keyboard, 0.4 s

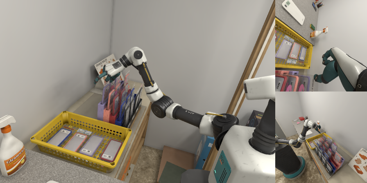R -116 435 927, -43 86 27, -64 -8 -77, 55, tips 15 8 124, 21 42 63, 4 113 124, -10 38 59, -21 38 54. Base. Camera 1650, 6 45 89, 99 -13 0

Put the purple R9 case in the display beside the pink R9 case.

> a31 f24 s25 k7 e14 l4
